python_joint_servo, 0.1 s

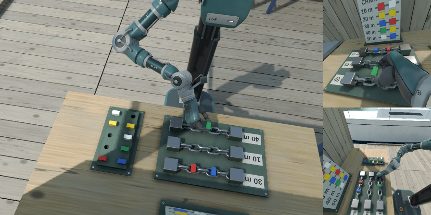R joints 33 44 -59 117 19 -44 99, 513 16 97, 13 73 -67, 99 -16 1, 17, tips 15 25 124, 15 68 125, 7 45 62, -10 42 56, -22 42 51. Torso joints 763. Base. Camera 1002 -150 986, -52 -3 -85, -14 99 5
arm.servo_j([0.579, 0.762, -1.031, 2.039, 0.326, -0.763, 1.726])
arm.gripper.move(0.017)
arm.move_thumb(0.015, 0.025, 0.124)
arm.move_index(0.015, 0.068, 0.125)
arm.move_middle(0.007, 0.045, 0.062)
arm.move_ring(-0.010, 0.042, 0.056)
arm.move_little(-0.022, 0.042, 0.051)
torso.move(0.763)
base.move(0.000, 0.000, 0.000)

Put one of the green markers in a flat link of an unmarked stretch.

arm.servo_j([0.656, 0.707, -1.117, 1.992, 0.414, -0.759, 1.604])
arm.gripper.move(0.002)
arm.move_thumb(0.016, 0.041, 0.120)
arm.move_index(0.017, 0.052, 0.120)
arm.move_middle(0.007, 0.045, 0.063)
arm.move_ring(-0.011, 0.042, 0.056)
arm.move_little(-0.021, 0.041, 0.052)
